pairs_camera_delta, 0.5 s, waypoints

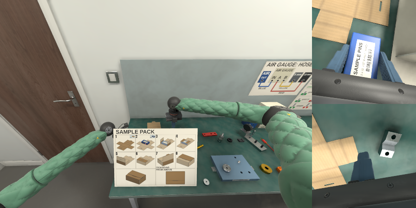R 133 168 798, 7 83 55, 99 -10 3, 0. L -152 271 737, 71 56 44, 9 54 -84, 59. Base. Camera 649, 0 -84 -54

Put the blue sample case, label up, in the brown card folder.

R: position x=+0 y=+0 z=+0 grip=+1 | L: position x=+0 y=-54 z=-34 grip=-10 | base forward=+0 left=+0 turn_left=+0.0
